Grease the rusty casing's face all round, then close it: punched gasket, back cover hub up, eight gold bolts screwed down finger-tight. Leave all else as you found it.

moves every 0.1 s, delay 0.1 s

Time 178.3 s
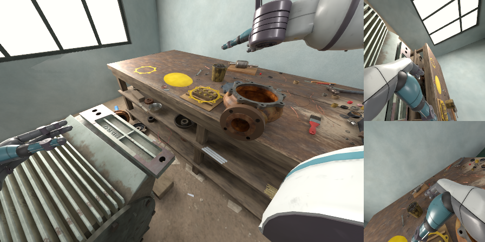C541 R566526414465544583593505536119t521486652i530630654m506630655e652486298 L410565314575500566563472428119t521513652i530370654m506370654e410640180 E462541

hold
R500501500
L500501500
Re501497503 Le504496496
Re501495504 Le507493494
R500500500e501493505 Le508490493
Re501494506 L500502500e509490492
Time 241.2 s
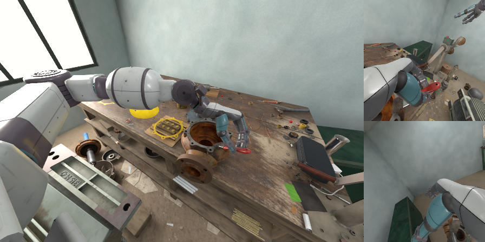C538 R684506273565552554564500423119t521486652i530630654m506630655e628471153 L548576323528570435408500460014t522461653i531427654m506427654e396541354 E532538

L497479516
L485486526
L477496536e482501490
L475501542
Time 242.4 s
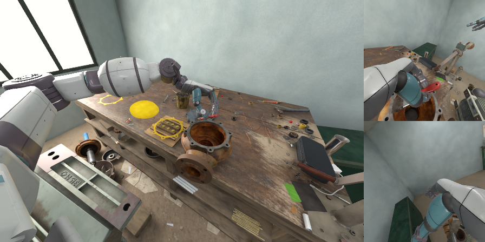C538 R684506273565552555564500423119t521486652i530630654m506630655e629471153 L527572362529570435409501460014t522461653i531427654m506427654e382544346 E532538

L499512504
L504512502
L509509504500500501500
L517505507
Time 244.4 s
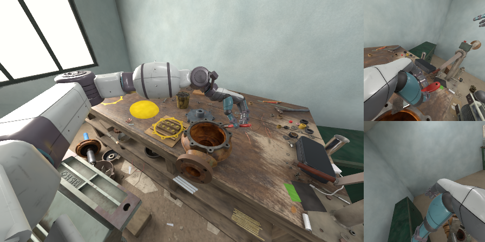C538 R684506273565552554564500423119t521486652i530630654m506630655e628471153 L561577350528571435408499460014t522461653i531427654m506427654e409544359 E532538

L501500474500500499500e497494499
L498500474
L495500474
L493501475
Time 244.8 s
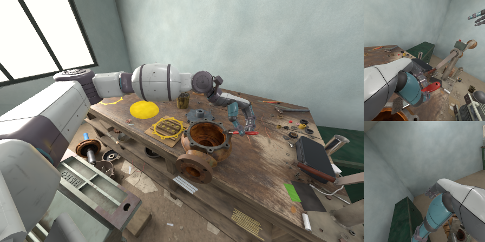C538 R684507273565552555564500423119t521486652i530630654m506630655e629472153 L561578340528571435408500460014t522461653i531427654m506427654e408542359 E532538

L490500476
L488500477
L485500479e486495495
L482500481e482494493
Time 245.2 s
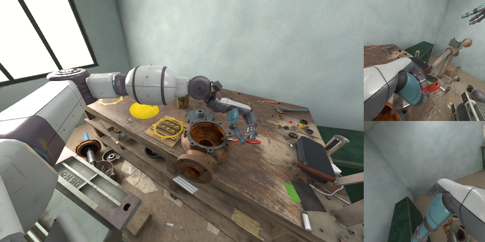C538 R684507273565552555564500423119t521486652i530630654m506630655e629472153 L557578330528571435408500460014t522461653i531427654m506427654e403541357 E532538

L483500484
L490498491
hold
hold
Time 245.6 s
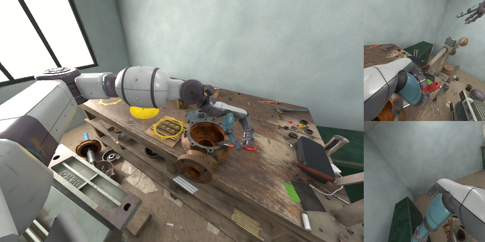C538 R684507273565552555564500423119t521486652i530630654m506630655e629472154 L552578325529571435408500460014t522461653i531427654m506427654e399540355 E532538

hold
L491500495
L482498491t507472490m500505498
L480491491
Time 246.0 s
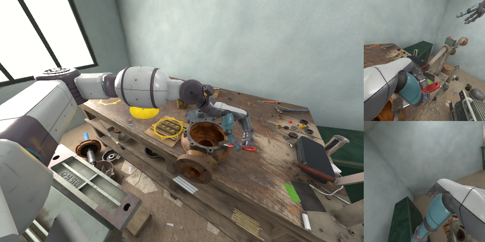C538 R684507273565553555564500423119t521486652i530630654m506630655e628472153 L550578323528571435408500460014t522461653i531427654m506427654e395540354 E532538

L484484496
L488484512
L490489528
L490494541
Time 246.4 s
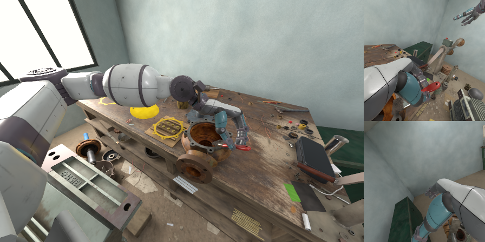C538 R684507273565552555564500423119t521486652i530630654m506630655e629472154 L544573325529571435408500460014t523461653i531427654m506427654e390540351 E532538

L488499546e492502496
L487501547
L487500547
L488500546
